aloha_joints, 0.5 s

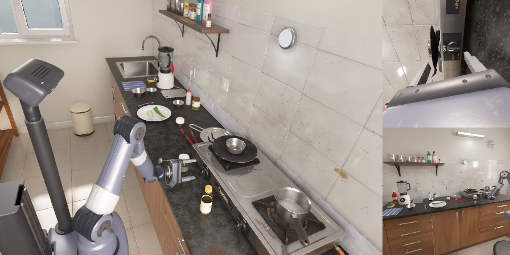R joints -37 42 112 -135 67 56, 554 194 89, 100 -6 -7, -9 -27 -96, 86. Torso joints 487. Base. Camera 115 -659 931, 37 77 -53, 92 -39 8
[-0.649, 0.738, 1.958, -2.363, 1.167, 0.986, 0.78, 0.487, 0.000, 0.000, 0.000]

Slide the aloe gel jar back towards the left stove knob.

[-0.844, 0.590, 1.779, -1.681, 0.964, -0.267, 0.78, 0.487, 0.000, 0.000, 0.000]
